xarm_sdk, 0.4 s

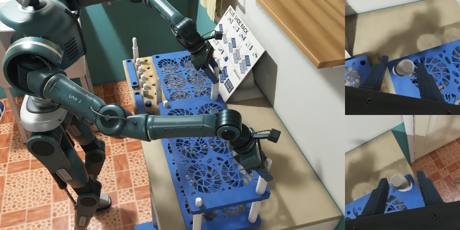R 693 -522 300, 57 -6 -82, -12 -99 0, 47. L 628 -89 301, 53 -21 -82, -36 -93 0, 48. Base. Camera 390 -1112 1086, 5 73 -69, 100 -8 -1
right.set_servo_cartesian([693.1, -522.2, 300.0, -179.8, -35.3, -6.8])
right.set_gripper_position(367)
left.set_servo_cartesian([628.4, -89.1, 300.8, 179.8, -34.6, -20.9])
left.set_gripper_position(369)
base.move(0.0, 0.0, 0.0)

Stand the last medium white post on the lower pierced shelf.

right.set_servo_cartesian([693.1, -522.3, 302.0, -179.7, -35.3, -6.8])
left.set_servo_cartesian([628.3, -89.1, 303.6, 179.8, -34.6, -21.0])
base.move(-0.2, 0.1, 0.0)
